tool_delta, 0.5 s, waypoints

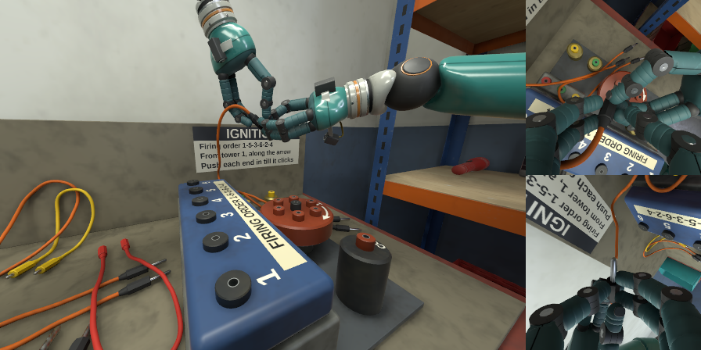R 8 -20 371, -92 21 34, -15 60 -79, 3, tips 0 -11 145, 12 10 146, -12 9 145. L -11 -36 368, 39 91 12, 78 -26 -56, 22, tips 0 20 146, 12 -19 146, -12 -19 147. Base. Head -4 13. Camera 1071, 0 23 97, 100 0 0

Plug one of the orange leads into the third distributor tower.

R500501501500500500497t500510495i500490496m500494497 L500500500502501500492t500495499i500507500m500502499 B500500500 E499500
